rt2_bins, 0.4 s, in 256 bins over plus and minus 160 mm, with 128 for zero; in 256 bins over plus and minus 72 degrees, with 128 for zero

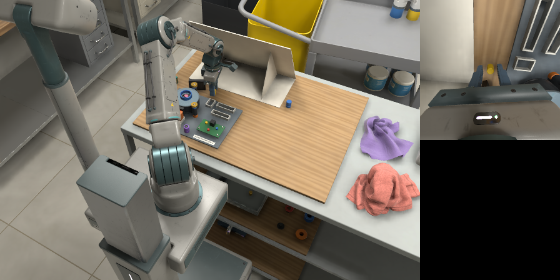R 604 160 34, 0 0 -100, -98 -21 0, 32. Base. Camera -467 -446 1180, 55 33 -77, 48 -88 -3

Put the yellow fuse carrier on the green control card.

0 128 128 127 128 128 128 239 128 128 128
